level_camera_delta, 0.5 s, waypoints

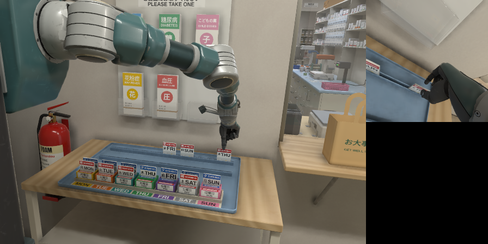R 192 435 1138, -1 100 1, 32 0 95, 7, tips 15 31 124, 15 63 126, 6 44 74, -10 40 66, -22 39 60. Base. Camera 527, 1 28 96, 100 -3 0

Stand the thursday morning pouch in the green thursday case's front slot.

R502518500500499500493t500506500i501492500m500500501r500499500l501500500 B500500500
